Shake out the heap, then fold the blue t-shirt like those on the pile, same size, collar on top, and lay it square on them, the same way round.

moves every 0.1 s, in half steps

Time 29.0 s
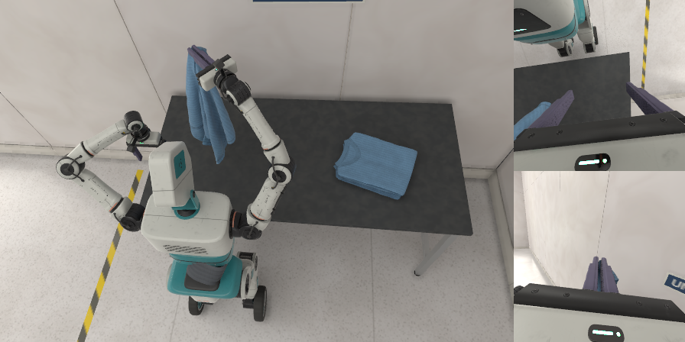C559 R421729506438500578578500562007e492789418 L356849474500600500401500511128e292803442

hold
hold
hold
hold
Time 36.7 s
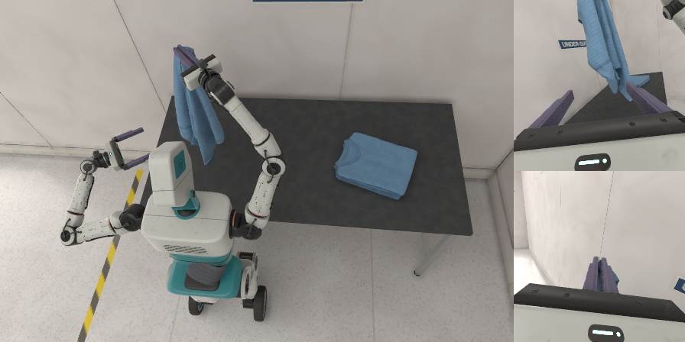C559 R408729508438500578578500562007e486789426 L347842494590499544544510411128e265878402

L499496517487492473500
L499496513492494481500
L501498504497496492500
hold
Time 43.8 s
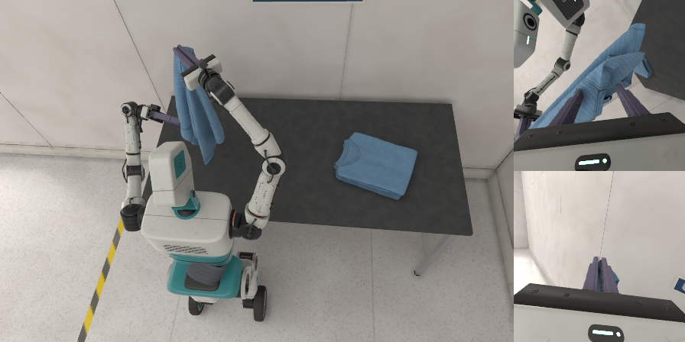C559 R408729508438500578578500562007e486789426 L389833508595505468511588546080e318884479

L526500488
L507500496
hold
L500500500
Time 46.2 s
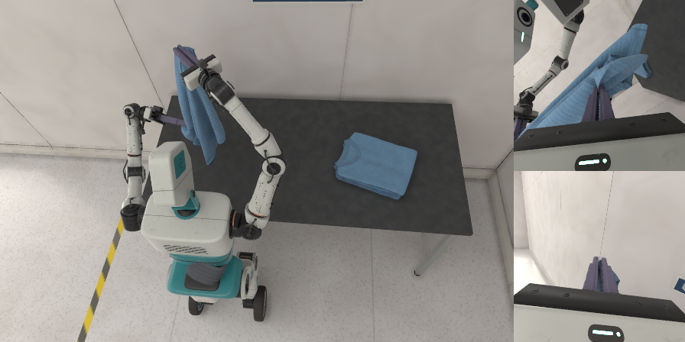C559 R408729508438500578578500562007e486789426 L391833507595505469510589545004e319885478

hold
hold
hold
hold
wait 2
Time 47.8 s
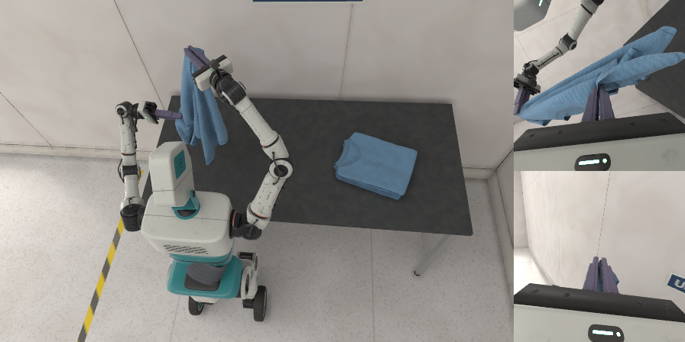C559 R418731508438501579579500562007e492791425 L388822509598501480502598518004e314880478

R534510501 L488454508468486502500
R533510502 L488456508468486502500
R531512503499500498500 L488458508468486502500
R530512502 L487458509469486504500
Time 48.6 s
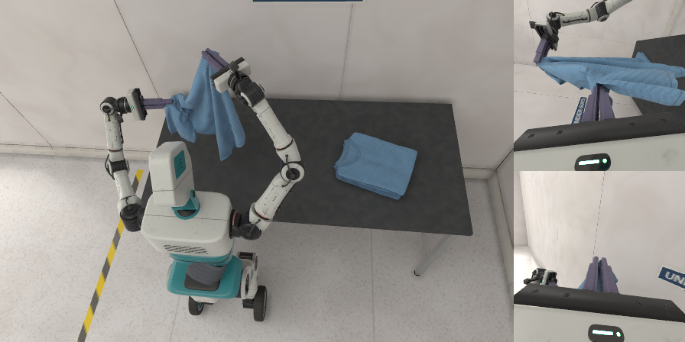C559 R432737509438503579579500562007e502797424 L383802513600502501499595469004e305867478

R523514502 L486460507468486502500
R524514503497500499500 L487460506468486502500
R524516503 L488458508467486498500
R521518503 L488458508468486492500
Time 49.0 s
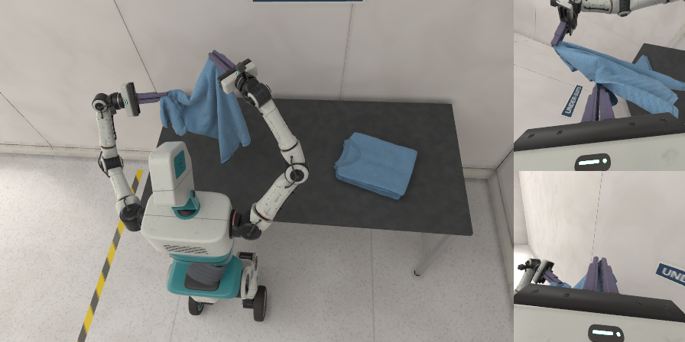C559 R437740510438504578579500562007e506800424 L380793515599504510502584446004e301858477

R521518503499500498500 L488460508467486491500e497478499
R521516503 L488458508467486491500e496476498
R521518503 L488458508467486491500
R519520504497500499500 L487460506467486491500
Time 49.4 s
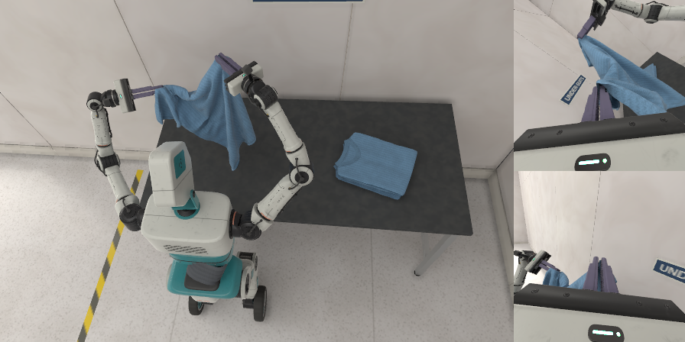C559 R442744510438504578579500562007e510803423 L378784516598502520514567427004e300852476

R518522502 L488460508467484491500
R518522502499500498500 L487460509468484492500
R519522504499500498500 L487460509468486492500
R517524503 L488462508467486491500
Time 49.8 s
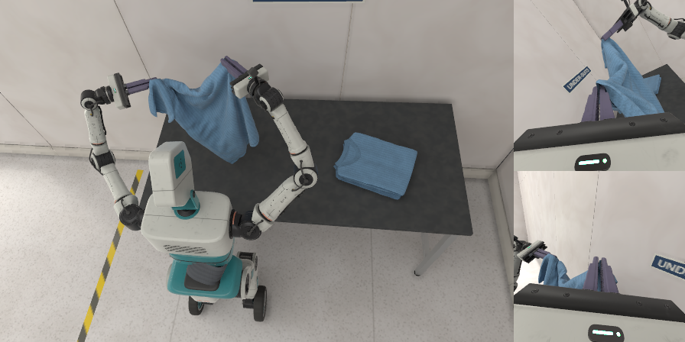C559 R446749511438506578579500562007e513806423 L375775518595502531526546415004e298844474

R517526503499500498500 L488464508467486491500
R515524504 L487462506469486489500
R514524503497500499500 L487462506469484489500
R514526503 L488464508467484491500
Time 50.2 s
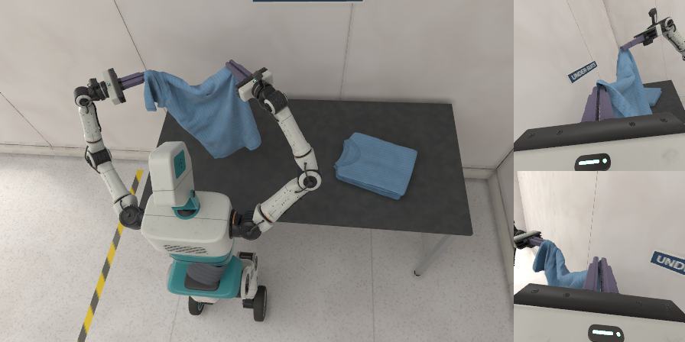C559 R449755512438507578579500562007e517810422 L372767520591504540539522410004e298835472

R512528504499500498500 L490464507467486491500
R512526504499500498500e512512489 L490466507470486491500
R507516503 L492478503482490495500
hold
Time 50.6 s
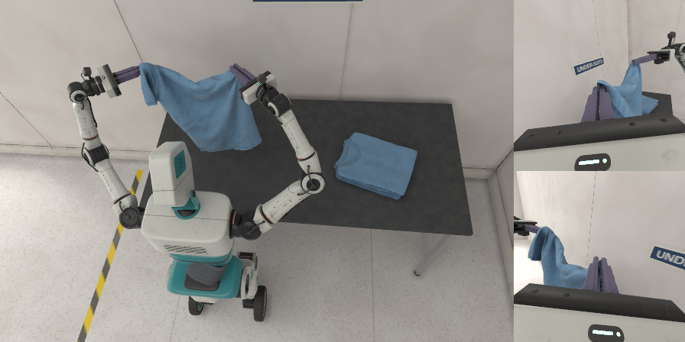C559 R452760513438508578579500562007e519813420 L370760521588508547547501412004e300827470

L498500501
hold
hold
hold
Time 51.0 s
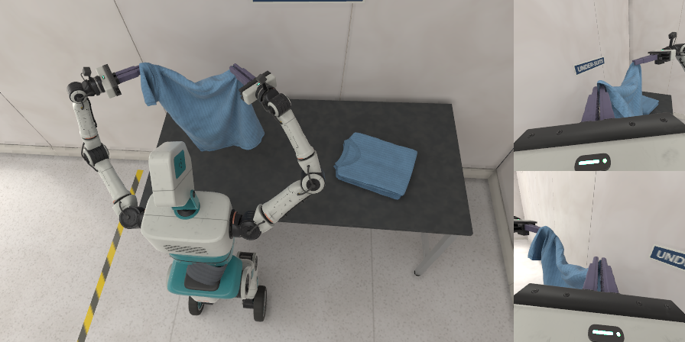C559 R452760513438508578579500562007e519813420 L370760521588508548548501412004e300827470

hold
hold
hold
hold
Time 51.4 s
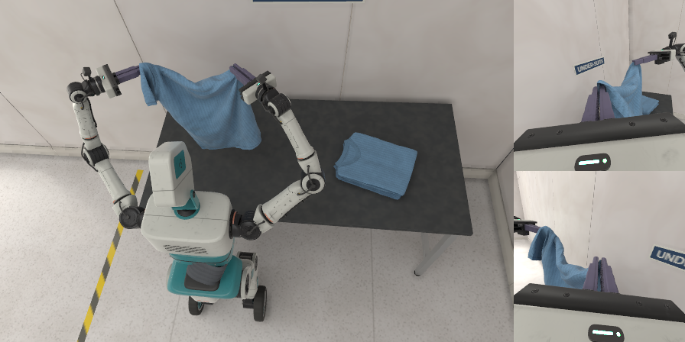C559 R452760513438508578579500562007e519813420 L370760521588508548548501412004e300827470

hold
hold
hold
hold
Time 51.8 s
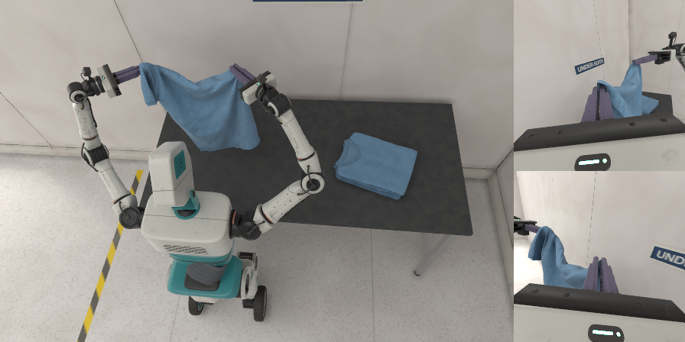C559 R452760513438508578579500562007e519813420 L370760521588508548548501412004e300827470

hold
hold
hold
hold
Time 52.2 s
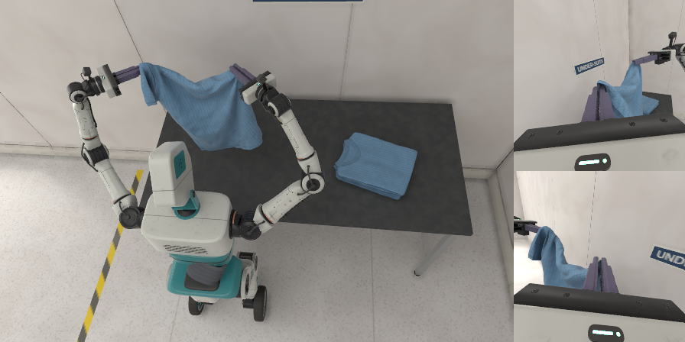C559 R452760513438508578579500562007e519813420 L370760521588508548548501412004e300827470

hold
hold
hold
hold
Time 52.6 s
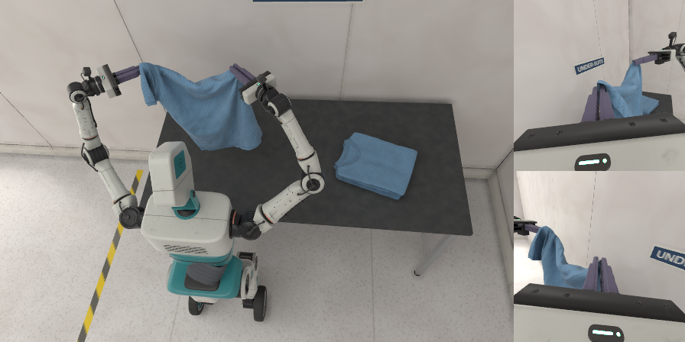C559 R452760513438508578579500562007e519813420 L370760521588508548548501412004e300827470

hold
hold
hold
hold
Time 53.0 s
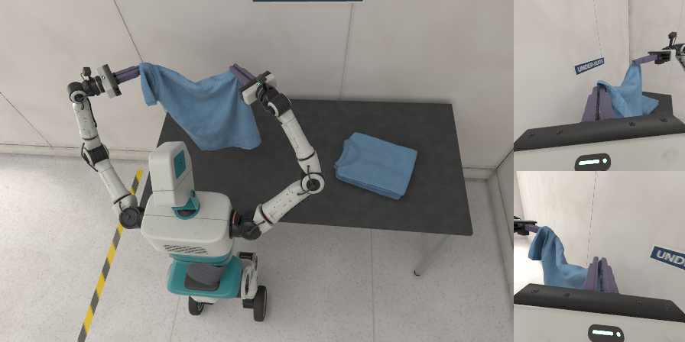C559 R452760513438508578579500562007e519813420 L370760521588508548548501412004e300827470

hold
hold
hold
hold
hold
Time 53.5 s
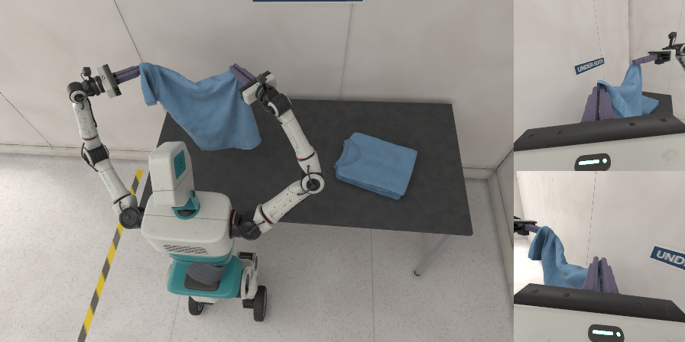C559 R452760513438508578579500562007e519813420 L370760521588508548548501412004e300827470

hold
hold
hold
hold
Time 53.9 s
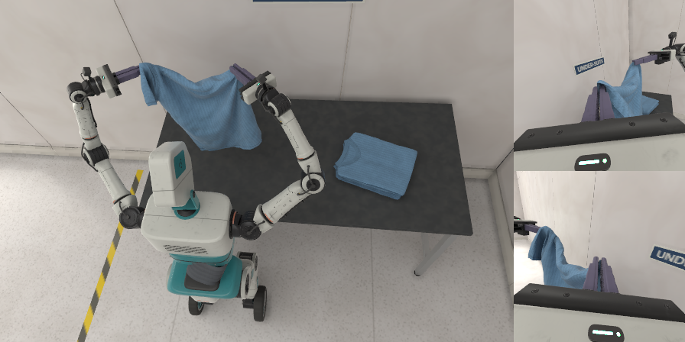C559 R452760513438508578579500562007e519813420 L370760521588508548548501412004e300827470

hold
hold
hold
hold
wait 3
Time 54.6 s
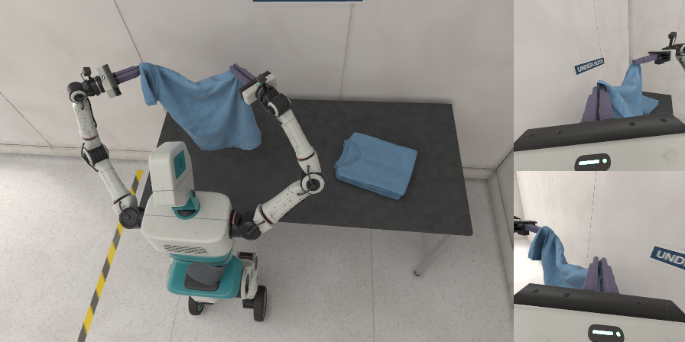C559 R452760513438508578579500562007e519813420 L370760521588508548548501412004e300827470

hold
hold
hold
hold
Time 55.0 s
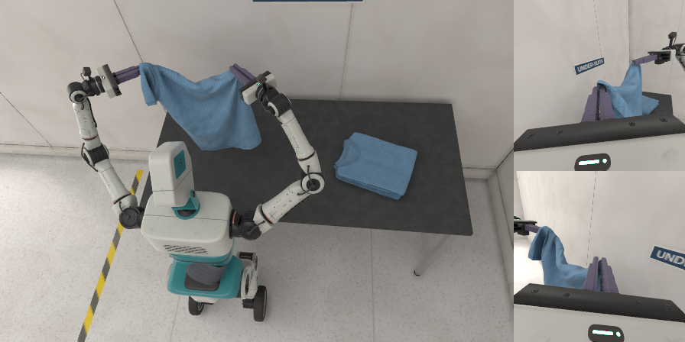C559 R452760513438508578579500562007e519813420 L370760521588508548548501412004e300827470

hold
hold
R486522497498500497500 L517472496
R472544497495500496500 L535446491501502497500
R469552497496500498500 L542436487
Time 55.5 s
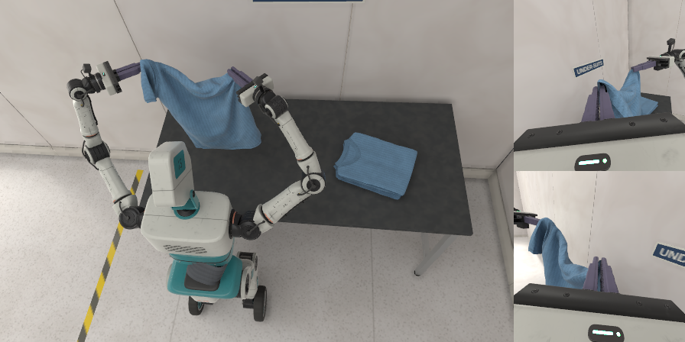C559 R448765512439511578579500562007e520814420 L374754520588508547547500412004e304821470

R467552498495500496500 L538436489501500497500
R466552499495498496500 L537436490502498496500
R466552496495498496500 L537436490502498496500
R467552498495500496500 L539436491501500494500
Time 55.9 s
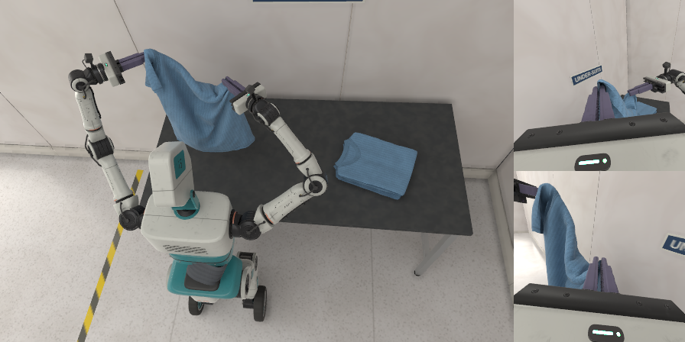C559 R441777512438515577578500562007e522816419 L382740518588506547547500412004e315808466

R469548497495500496500 L537440490
R482530498 L520464494
R494510499 L506488498
hold
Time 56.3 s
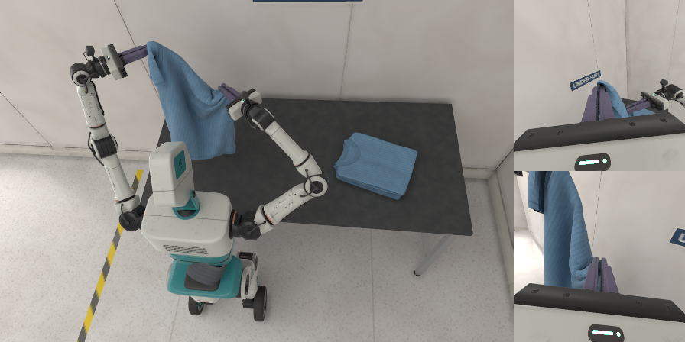C559 R437783512439517577578500562007e522817419 L387732516588505546546500411004e322800461

R498500501 L498498501501498497500
hold
L500500500502500499500
hold
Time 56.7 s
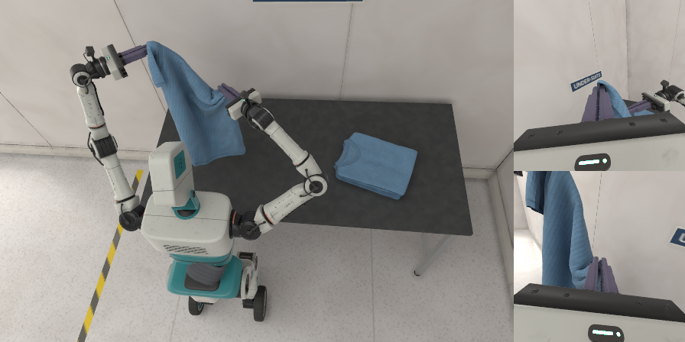C559 R437783512439518577578500562007e522817419 L387732516588503547547500412004e321801462

hold
hold
hold
hold
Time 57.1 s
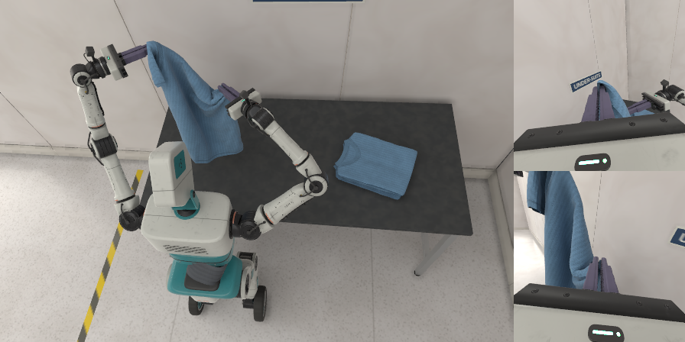C559 R437783512439518577578500562007e522817419 L387732516588503547547500412004e321802462

R498500501500500500540
R498502501500500500540
R500502500500500500540
R500500500501500502540
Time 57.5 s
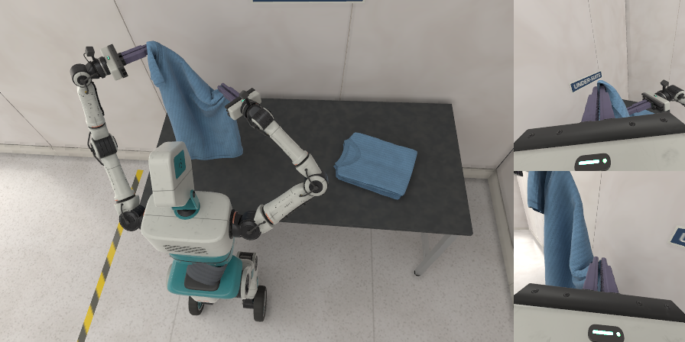C559 R436784512439518577578500562010e522817419 L387732517588503547547500412004e321802462

R500498500501500502540
R500500500500500500540
R500500500500500500540
R500500500500500500540
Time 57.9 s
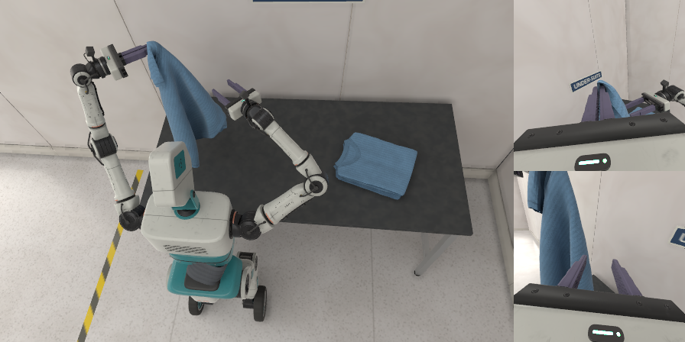C559 R436784512439517577578500562072e522817419 L387732517588503547547500412004e321802462

R500500500500500500540
R500500500500500500538
hold
hold
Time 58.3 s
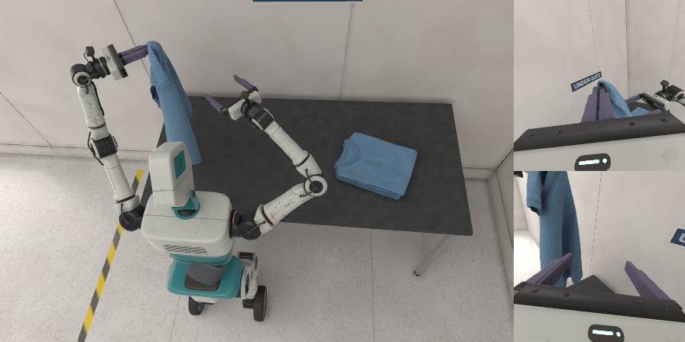C559 R436784512439517577578500562128e522817419 L387732517588503547547500412004e321802462

hold
hold
hold
R531506477503498501500e521520474
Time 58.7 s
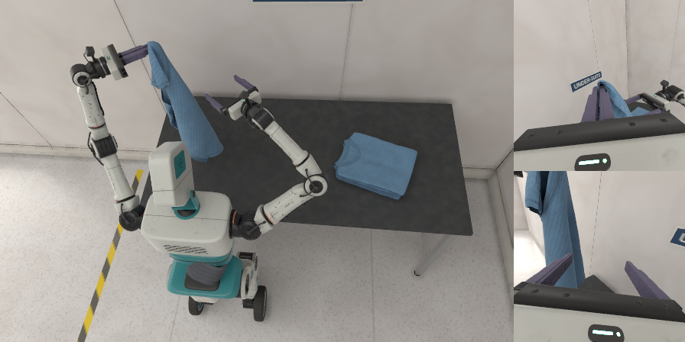C559 R436784512439517577578500562128e522817419 L387732517588503547547500412004e321802462

R562514456504496502500
R574518448505494504500
R567522453504494502500
R556528458502494503500
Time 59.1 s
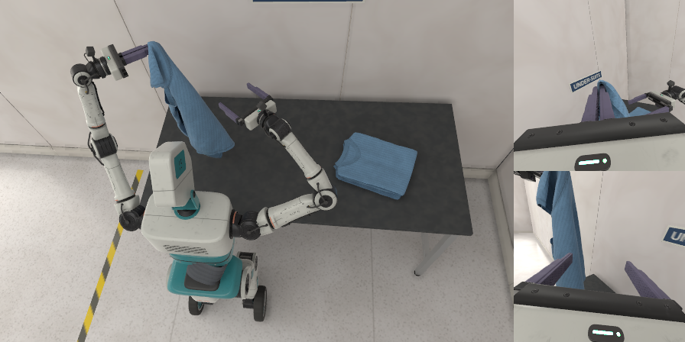C559 R451787502436513576576499565128e531829409 L388732516588503547547500412004e321802462

R546530460502494503500
R534532465504494502500
R520534472504494502500
R506538477502494503500
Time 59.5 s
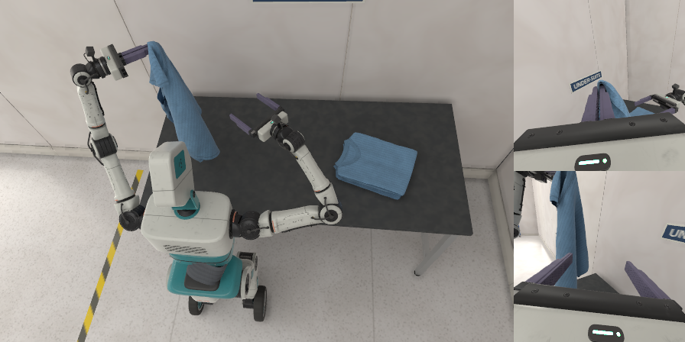C559 R459795494432509573573499568128e535841400 L387732516588503547547500412004e321802462

R498542479501492502500
R497546481501492502500
R497552481501494502500
R497558481501494502500
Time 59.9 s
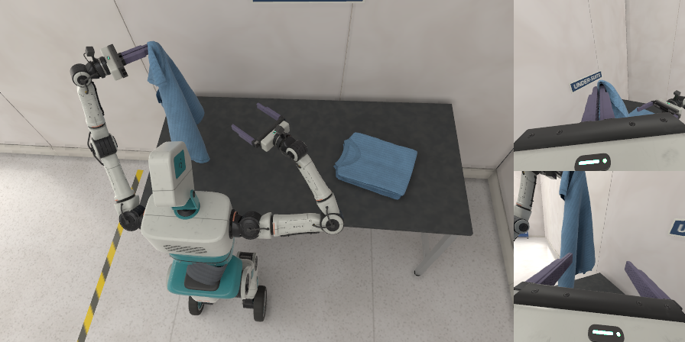C559 R458805490429506570570500572128e536849394 L387732517588503547547500412004e321802462

R498560482501492502500
R498564482501492502500
R496570483501494502500
R497574485502494503500e491542461
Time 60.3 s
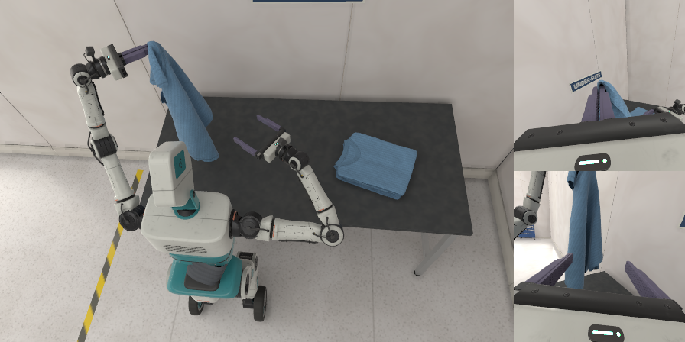C559 R458819486425504566566500575128e536857384 L387732517588503547547500412004e321802462

R498578487502492503500e489540466
R498582489501492502500e489536466
R499586491501494502500e488534467
R498588494501494502500e487532470
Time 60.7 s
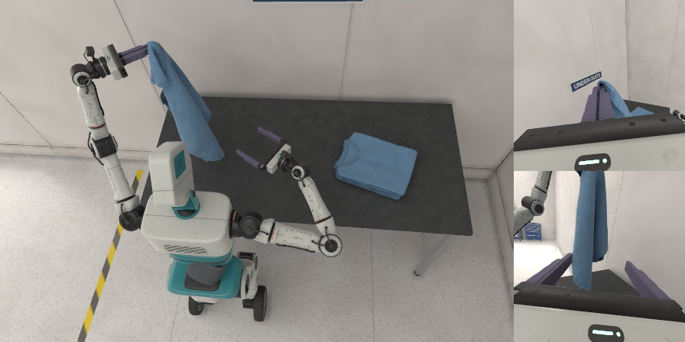C559 R457838483422501562562500578128e533866376 L387732517588503547547500412004e321802462

R499586496500494500500
R498552497502496499500
R499518498
L499498498500500500500
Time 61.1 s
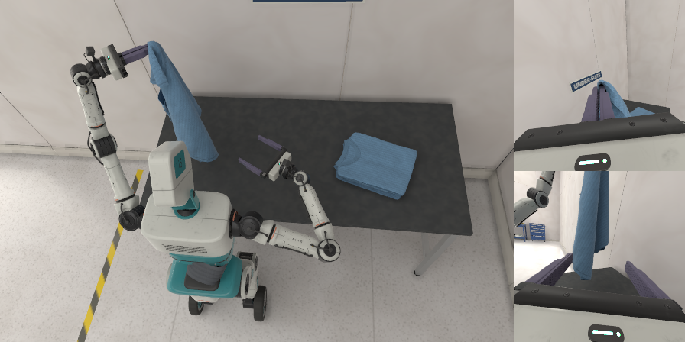C559 R457849483420500560560499580128e531870373 L387732517588503547547500412004e320802463

hold
hold
hold
hold
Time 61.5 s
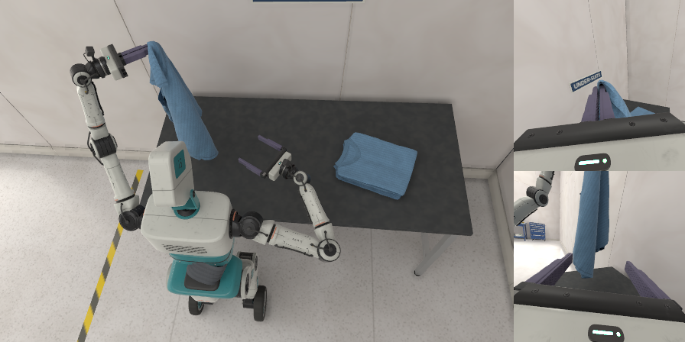C559 R457849483420500560560499580128e532870373 L387732516588504547547500412004e321801463

hold
hold
hold
hold
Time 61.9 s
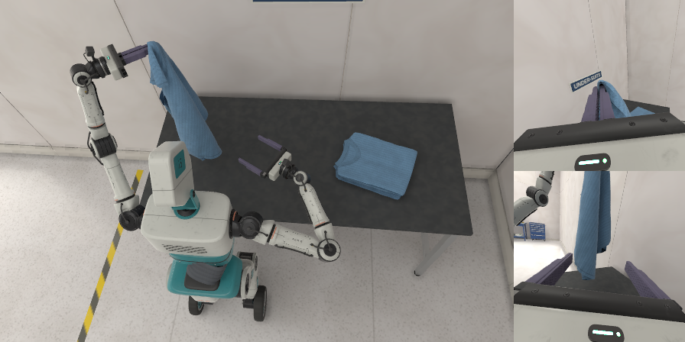C559 R457849483420500560560499580128e532870373 L387732516588504547547500412004e321801463

hold
hold
hold
hold
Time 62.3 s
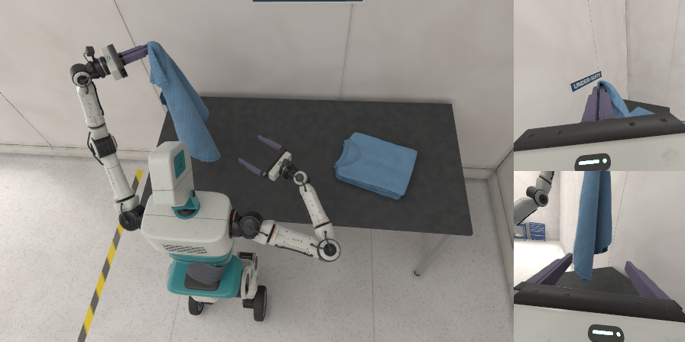C559 R457849483420500560560499580128e532870373 L387732516588504547547500412004e321801463

hold
hold
hold
hold
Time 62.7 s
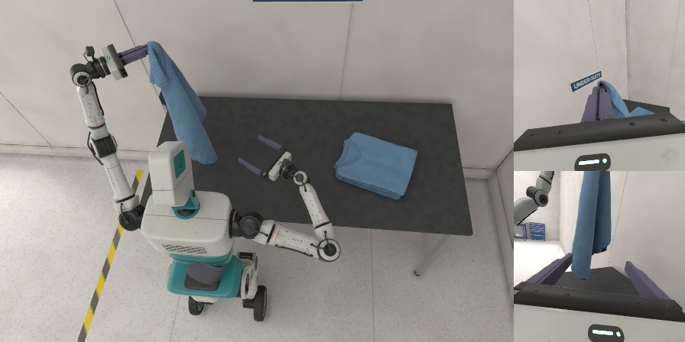C559 R457849483420500560560499580128e532870373 L387732516588504547547500412004e321801463

hold
hold
hold
hold
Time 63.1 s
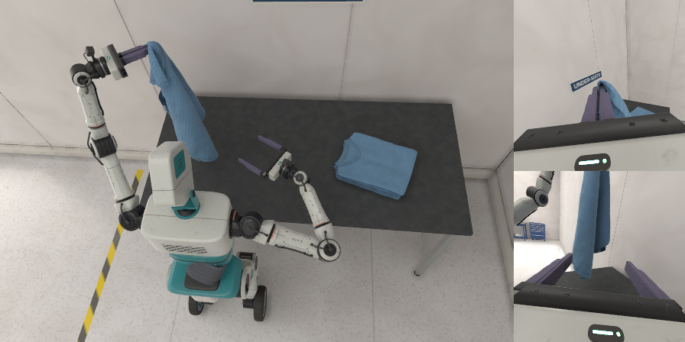C559 R457849483420500560560499580128e532870373 L387732516588504547547500412004e321801463

hold
hold
hold
hold
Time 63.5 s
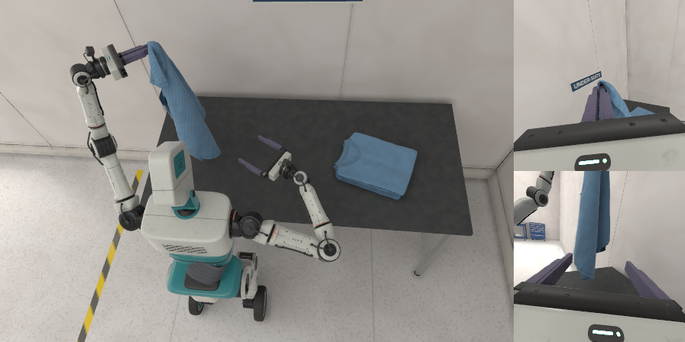C559 R457849483420500560560499580128e532870373 L387732516588504547547500412004e321801463

hold
hold
hold
hold
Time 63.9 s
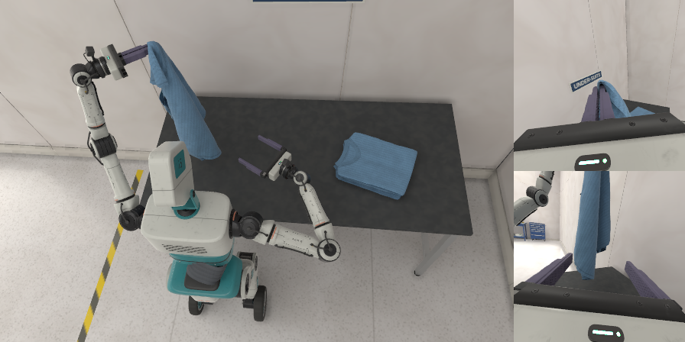C559 R457849483420500560560499580128e532870373 L387732516588504547547500412004e321801463

hold
hold
hold
hold
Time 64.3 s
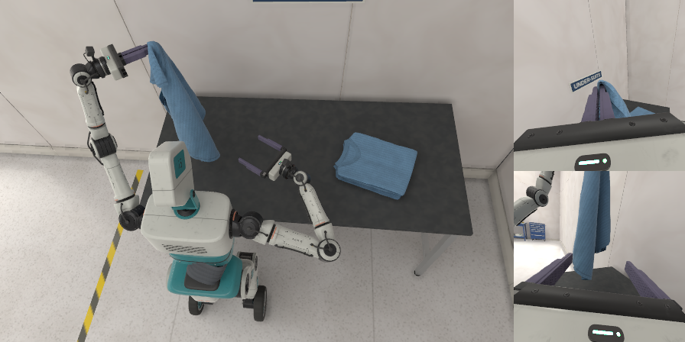C559 R457849483420500560560499580128e532870373 L387732516588504547547500412004e321801463

hold
hold
hold
hold
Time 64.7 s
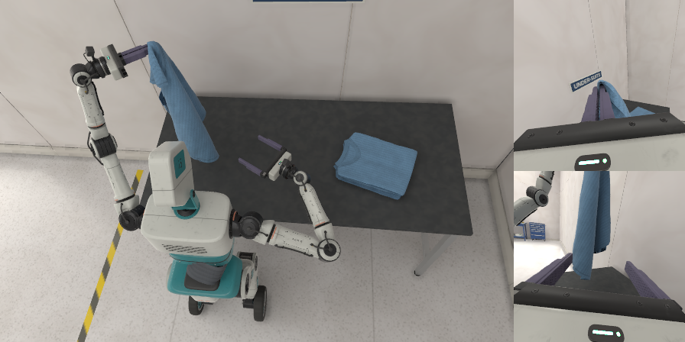C559 R457849483420500560560499580128e532870373 L387732516588504547547500412004e321801463

hold
hold
hold
hold
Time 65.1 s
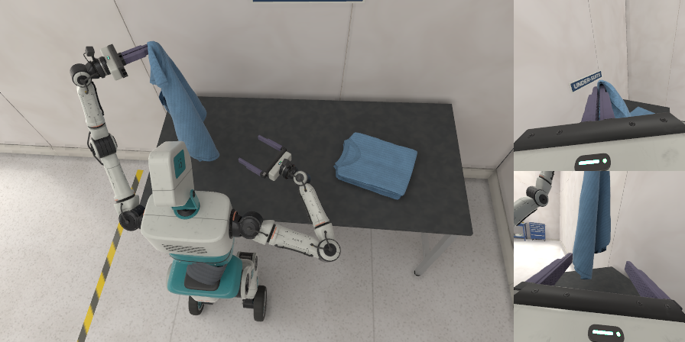C559 R457849483420500560560499580128e532870373 L387732516588504547547500412004e321801463

hold
hold
hold
hold
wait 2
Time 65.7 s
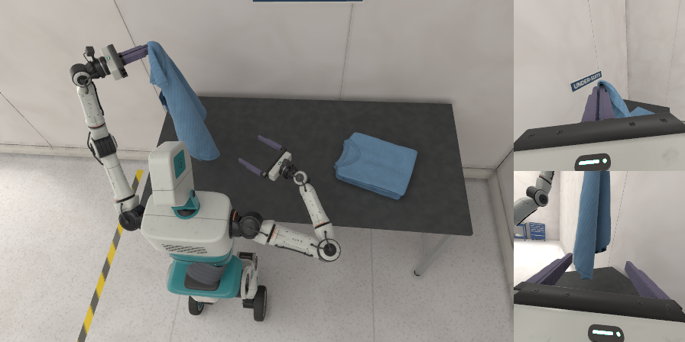C559 R457849483420500560560499580128e532870373 L387732516588504547547500412004e321801463

hold
hold
hold
hold
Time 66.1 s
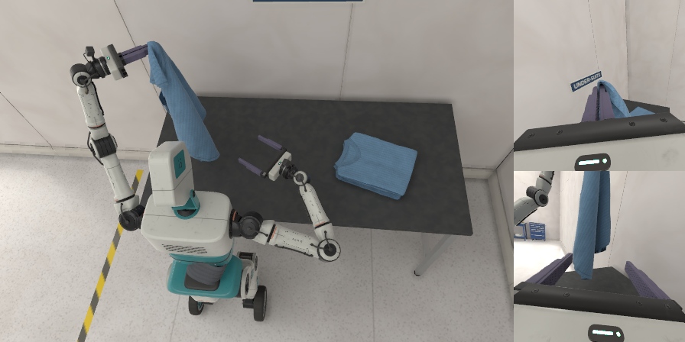C559 R457849483420500560560499580128e532870373 L387732516588504547547500412004e321801463

hold
hold
hold
hold
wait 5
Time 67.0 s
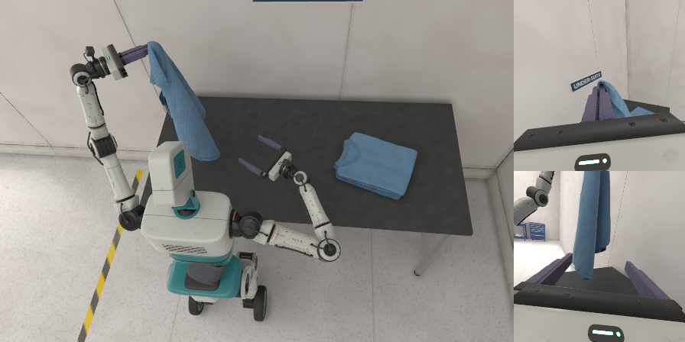C559 R457849483420500560560499580128e532870373 L387732516588504547547500412004e321801463

hold
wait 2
R492508506499500498496 L503500505500490500500
R485516510499500498493 L507502510500478500500
R481518511497500499500 L508502512500474500500
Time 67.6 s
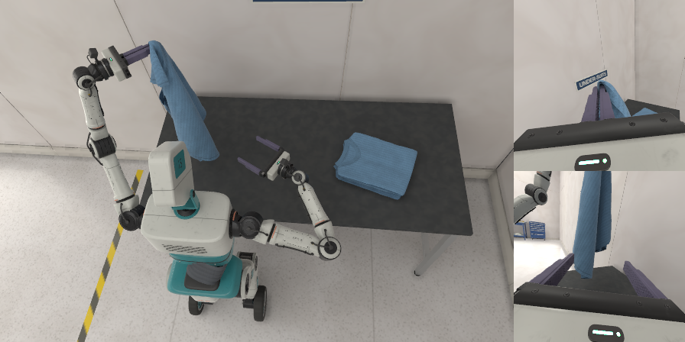C559 R455852484420501560560500580121e532869374 L388733518583504556556500417004e320802463

R481516511497500499496 L508500512500476500500
R482516512499502498500 L507500510500476500500
R482516512499502498496 L507502510500476500500
R482516509 L507502510502474499500
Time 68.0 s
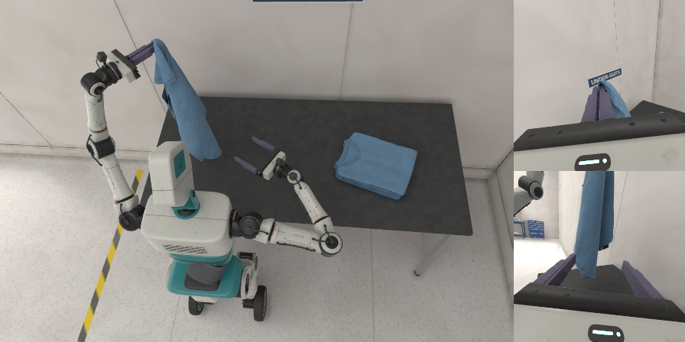C559 R451855487420503561561500580112e534866377 L390733520571504571571500429004e319801462

R482518509499500498496 L507502510502474499500
R482516512498502497500 L507500510500476500500
R482516512498502497496 L507500510500476500500
R481516511 L506502508500474500500
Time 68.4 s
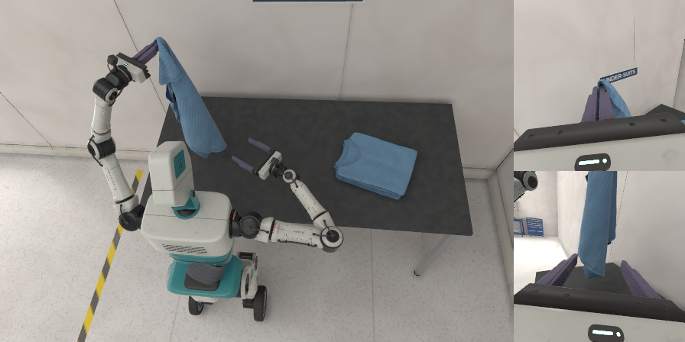C559 R446859489421505561561500579104e535863381 L391733523556503583583500444004e320799460

R481516511499500498497 L506502508500474500500
R482516512 L506502508500476500500
R482516512497500499496 L506502508500476500500
R482516512497502499500 L504502509500474500500
